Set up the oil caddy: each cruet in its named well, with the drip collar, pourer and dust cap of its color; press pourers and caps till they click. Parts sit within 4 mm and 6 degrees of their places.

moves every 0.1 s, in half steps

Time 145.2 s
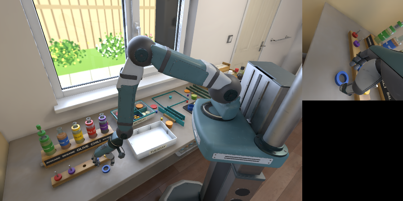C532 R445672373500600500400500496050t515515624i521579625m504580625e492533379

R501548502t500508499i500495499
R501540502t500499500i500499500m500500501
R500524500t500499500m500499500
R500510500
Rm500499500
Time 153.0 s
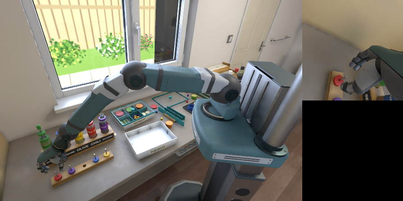C532 R392659357500600500401500488047t515516624i521578626m504578626e488550372

R501518502t500504500i500498500m500498500
R501540502t501509499i500495499m500497499
R499558503t500504500i500498500m500498500
R498562501t501508499i500494499m500497499
R500550500t500501500i500498500m500499500
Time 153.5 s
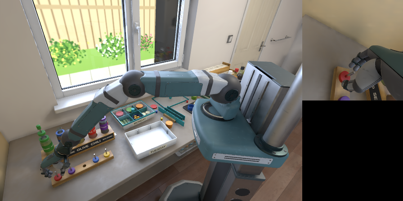C532 R392670357500600500401500488037t515523624i521574625m504575625e486560372

R502530499500500500500t500497500i499500500m500499500
R500512500i500502501
hold
hold
Rt500505500i500494500m500494500
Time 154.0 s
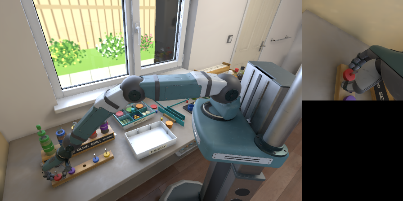C532 R392674357500600500401500488038t515520624i521573626m504574625e486563372

Rt500511500i500488500m500488500
Rt500511500m500488500
Rt500509500i500496499m500495500
R503504501t500503499i500495498m501500499
Rt501511497i499491497m501498498
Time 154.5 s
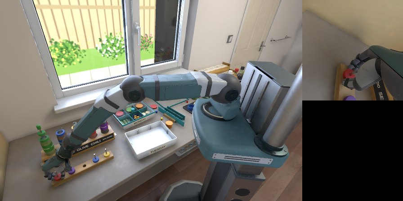C532 R392674357500600500401500488026t515526625i521566626m504567626e486563372

Rt501518494i499486496m501494497
Rt502519494i499485496
R500500500t502519494i499485496m500493498
R500488500
R500472500i499485495
